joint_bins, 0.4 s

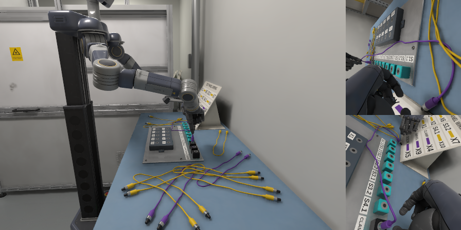R joints 61 67 -93 59 113 -63 -87, 531 -321 103, 9 3 -100, 31 95 6, 10, tips 15 29 124, 15 65 126, 7 43 72, -10 41 65, -22 39 58. L joints 21 49 -53 41 85 -76 -136, 576 82 54, 40 -30 -87, 60 80 0, 10, tips 18 -29 107, 18 -65 108, 6 -44 74, -10 -40 66, -21 -39 60. Torso joints 727. Base. Camera 395 -1159 405, 5 96 -26, 100 -5 -1

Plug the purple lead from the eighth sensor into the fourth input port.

128 128 128 128 128 128 128 27 128 128 128 128 128 128 129 128 129 128 128 129 128 128 128 126 137 110 139 111 138 190 35 128 130 128 128 126 128 128 128 128 128 128 128 128 128 128 128 128 128 128
